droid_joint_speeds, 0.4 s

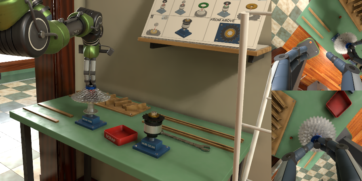R joints -37 19 80 12 -61 161, 524 143 172, 0 0 -100, -59 -81 0, 13, tips 0 -17 145, 12 12 147, -12 15 147. L joints 17 -15 140 30 -96 140, 373 253 285, 0 1 -100, 83 -56 0, 50, tips 0 34 145, 12 -33 147, -12 -33 146. Torso joints 823. Base. Camera 50 -757 435, 58 76 -28, 80 -60 5

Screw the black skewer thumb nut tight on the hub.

[0.17, 0.32, -0.50, 0.94, -0.97, -2.12, 0.84, 0.000, -0.007, 0.001, 0.000, 0.012, -0.001, 0.000, 0.010, 0.001, 0.00, 0.00, 0.00, 0.00, 0.00, 0.00, 0.60, 0.000, 0.000, 0.000, 0.000, 0.000, 0.000, 0.000, 0.000, 0.000, 0.000, 0.000, 0.000, 0.000]
